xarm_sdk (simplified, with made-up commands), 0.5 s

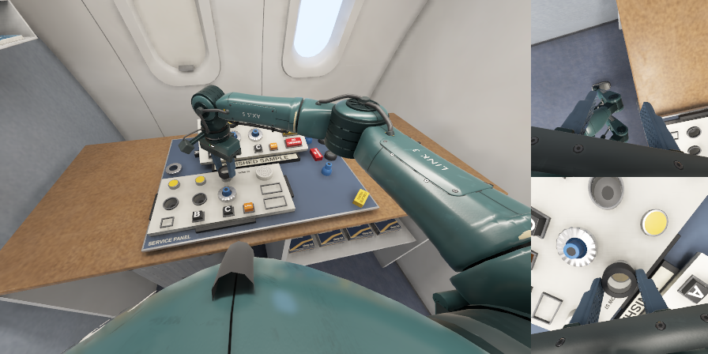R 510 64 81, 0 0 -100, 66 75 0, 44. L 239 439 197, 0 0 -100, 92 -40 0, 60. Base. Head -7 47. Camera 108 -10 466, 68 -9 -73, -13 -99 0
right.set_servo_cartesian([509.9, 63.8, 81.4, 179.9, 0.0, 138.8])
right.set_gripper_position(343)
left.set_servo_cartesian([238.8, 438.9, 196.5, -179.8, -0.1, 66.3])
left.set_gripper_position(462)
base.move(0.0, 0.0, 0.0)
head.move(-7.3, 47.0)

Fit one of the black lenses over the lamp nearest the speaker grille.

right.set_servo_cartesian([511.1, 66.2, 75.6, 179.8, 0.0, 138.9])
right.set_gripper_position(266)
left.set_servo_cartesian([238.9, 438.7, 196.6, -179.8, -0.1, 66.4])
base.move(0.0, 0.1, 0.0)
